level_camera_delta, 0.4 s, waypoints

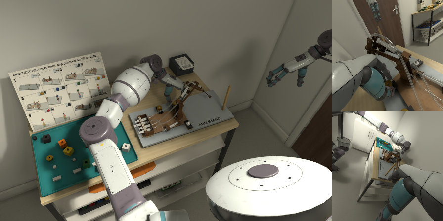R 605 793 903, -1 100 0, -100 -1 -1, 119, tips 21 -14 152, 30 130 154, 6 130 155. L 83 953 918, 4 98 -18, -98 0 -20, 21, tips 26 -34 153, 33 -76 153, 8 -75 153. Base. Camera 1015, 3 75 67, 100 -4 0

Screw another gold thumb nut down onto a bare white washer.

R501500500t500500500i500500500m500500500 L501499501500494500487t498497499i500500500m500500500 B500500500
